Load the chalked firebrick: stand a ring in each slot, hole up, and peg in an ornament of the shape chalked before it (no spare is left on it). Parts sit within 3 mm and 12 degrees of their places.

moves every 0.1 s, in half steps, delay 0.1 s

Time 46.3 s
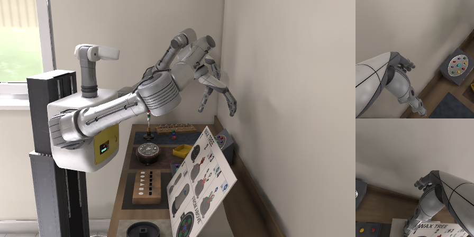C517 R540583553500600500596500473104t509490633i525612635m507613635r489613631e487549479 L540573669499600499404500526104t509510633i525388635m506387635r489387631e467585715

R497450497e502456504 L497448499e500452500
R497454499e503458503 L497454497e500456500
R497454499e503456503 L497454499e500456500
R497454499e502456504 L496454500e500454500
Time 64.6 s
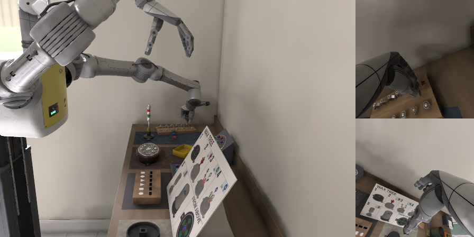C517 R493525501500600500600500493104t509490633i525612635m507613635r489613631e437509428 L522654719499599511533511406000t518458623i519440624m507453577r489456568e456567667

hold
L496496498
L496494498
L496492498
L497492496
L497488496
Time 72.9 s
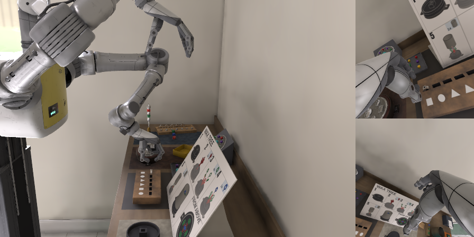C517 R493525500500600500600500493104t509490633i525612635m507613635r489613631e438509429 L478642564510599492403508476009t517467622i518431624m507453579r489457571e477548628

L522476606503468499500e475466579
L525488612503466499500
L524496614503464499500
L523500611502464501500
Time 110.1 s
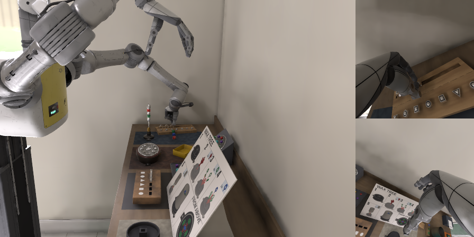C517 R493525501500600500600500493104t509490633i525612635m507613635r489613631e438509428 L498655713498599511533511406000t518460622i520442624m507453577r489456568e442551682

L496490498
L497486496
L497478496
L497464492500502500500
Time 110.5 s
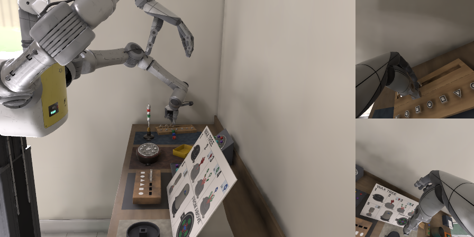C517 R493525501500600500600500493104t509490633i525612635m507613635r489613631e437509428 L498652712498599511533511406000t518460622i520442624m507453577r489456568e441549682

L497452485500504500500
L494444463500510500500
L490446441501516498500
L488458415501522498500
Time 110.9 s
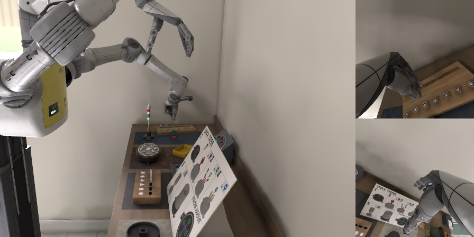C517 R493525501500600500600500493104t509490633i525612635m507613635r489613631e437509428 L497642706500599511527511404000t518460622i520442624m507453577r489456568e437541685

L486472398500528500500
L485484386498530499500
L486492384498532499500e516486486
L485498382498532499500e526490480
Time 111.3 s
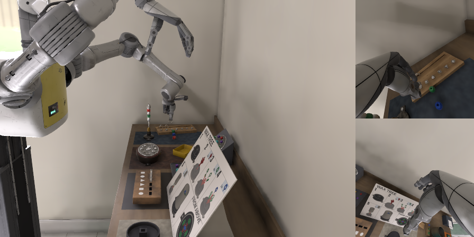C517 R493525501500600500600500493104t509490633i525612635m507613635r489613631e438509428 L495639684503599511507511401000t518460622i520442624m507453577r489456568e436536684

L485498382500532500500
L485498382498532499500
L484498383498532499500
L484498383498532499500
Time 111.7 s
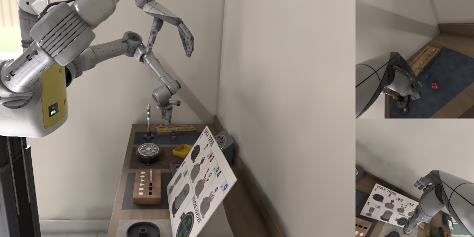C517 R493525501500600500600500493104t509490633i525612635m507613635r489613631e438509429 L492639660506599509484510402000t518460622i520442624m507453577r489456568e442536679

L484498383498530499500
L485498382498530499500e554508452
L484498383497532501500e557508442
L484498383499532502500e559508438
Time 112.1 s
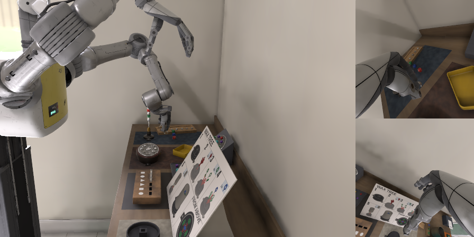C517 R493525501500600500600500493104t509490633i525612635m507613635r489613631e438509429 L489639636509599507463510408000t518460622i520442624m507453577r489456568e453537670

L484498383498532499500e558512431
L484500383498532499500
L486500384498532499500
L486496384498532499500
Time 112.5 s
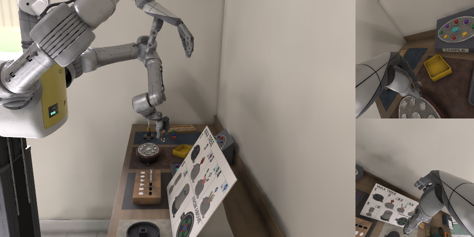C517 R493525501500600500600500493104t509490633i525612635m507613635r489613631e438509429 L487639612510599505443510419000t518460622i520442624m507453577r489456568e465540656

L485498386497532501500
L485498386497532501500
L484500383496532498500
L484500383496532498500
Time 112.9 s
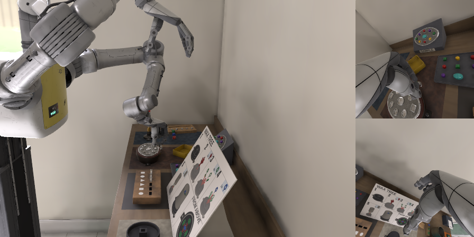C517 R493525500500600500600500493104t509490633i525612635m507613635r489613631e438509429 L484639588511599501426509434000t518460622i520442624m507453577r489456568e473543638

L486498384498532499500
L487498387497532501500
L485498386497532501500
L485500386496532500500
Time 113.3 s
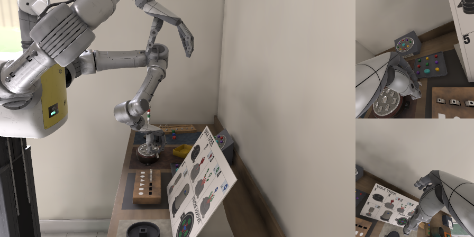C517 R493525500500600500600500493104t509490633i525612635m507613635r489613631e438509429 L482639564511599498413508452000t518460622i520442624m507453577r489456568e479545619

L487500387496532498500
L486506396497530501500
L488510406497528501500
L490518425496522500500
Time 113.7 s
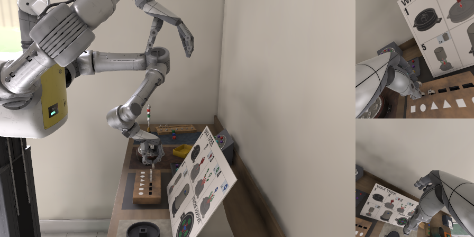C517 R493525500500600500600500493104t509490633i525612635m507613635r489613631e438509429 L479640541510599494405508471000t518460622i520442624m507453577r489456568e480547603

L492524442496516498500
L494528468498510499500
L498526487
L498516499
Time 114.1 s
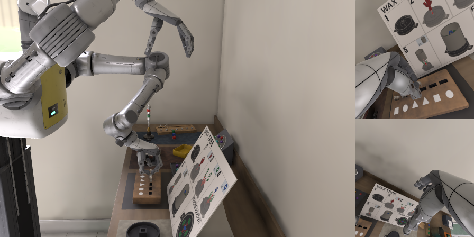C517 R493525500500600500600500493104t509490633i525612635m507613635r489613631e438509429 L478646533510599493403508479000t518460622i520442624m507453577r489456568e479552596

hold
hold
hold
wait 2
L497500505
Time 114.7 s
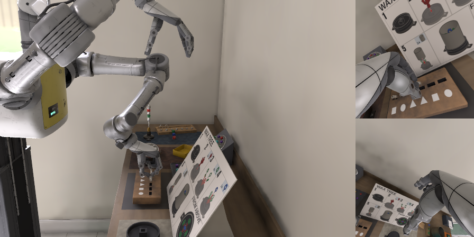C517 R493525500500600500600500493104t509490633i525612635m507613635r489613631e438509429 L478646533510599493403508479000t518460622i520442624m507453577r489456568e479552596

hold
hold
hold
L499508502502500505500
L502516501503500508500
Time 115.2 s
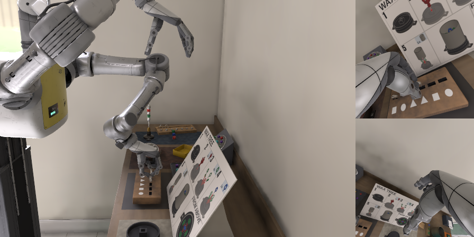C517 R493525500500600500600500493104t509490633i525612635m507613635r489613631e438509429 L478647533510599493403508479000t518460622i520442624m507453577r489456568e479553596

L502516501501500507500
L499510502
L496504503
hold
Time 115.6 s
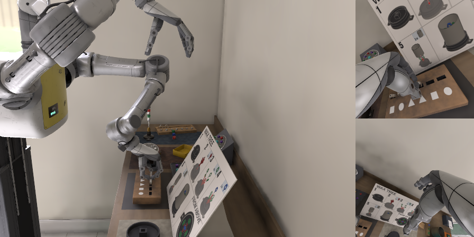C517 R493525500500600500600500493104t509490633i525612635m507613635r489613631e438509429 L478650533505600494402504479000t518460622i520442624m507453577r489456568e479555597

hold
hold
L499502502
L499506502
